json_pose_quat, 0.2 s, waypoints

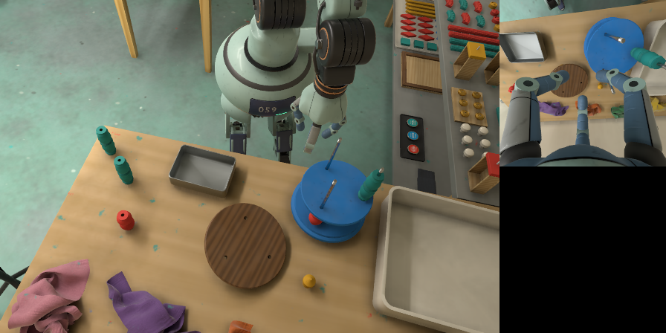R 375 9 319, -1 -1 -100, 82 58 -1, 48, tips 0 -32 146, 27 16 147, -28 16 146. Base. Camera 828 -226 962, -51 12 -85, 13 99 6
{"arm": {"position": [0.375, 0.009, 0.319], "rotation": [0.001, -0.460, -0.888, 0.004], "gripper": 0.048, "thumb": [0.000, -0.032, 0.146], "index": [0.027, 0.016, 0.147], "middle": [-0.028, 0.016, 0.146]}, "base": [0.000, 0.000, 0.000]}

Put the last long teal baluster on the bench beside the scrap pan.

{"arm": {"position": [0.397, 0.059, 0.324], "rotation": [0.002, -0.328, -0.945, 0.001], "middle": [-0.027, 0.016, 0.146]}}
